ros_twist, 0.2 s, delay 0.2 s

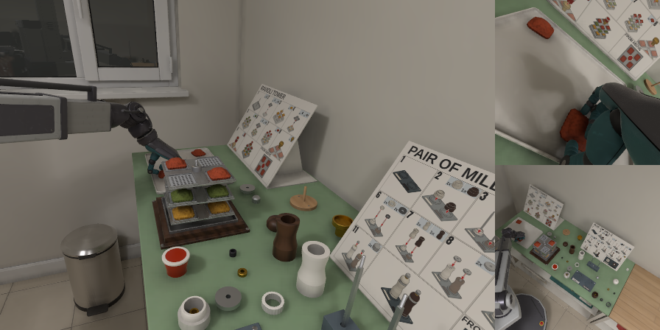R 415 535 4, -10 -5 -99, 97 23 -11, 23, tips 16 19 106, 16 78 105, 7 36 87, -8 32 78, -18 32 70. Base. Camera 633 -399 452, 6 92 -40, 100 -4 4

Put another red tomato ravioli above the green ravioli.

twist: {linear: {x: 0.003, y: 0.000, z: -0.002}, angular: {x: 0.00, y: 0.00, z: 0.00}}
gripper: {position: 0.007}
thumb: {thumb_x: 0.004, thumb_y: 0.039, thumb_z: -0.011}
index: {index_x: 0.006, index_y: -0.041, index_z: -0.016}
middle: {middle_x: 0.000, middle_y: -0.010, middle_z: -0.021}
ring: {ring_x: 0.000, ring_y: -0.003, ring_z: -0.013}
little: {little_x: 0.004, little_y: -0.006, little_z: -0.019}
cmd_vel: {linear: {x: 0.000, y: 0.000}, angular: {z: 0.00}}
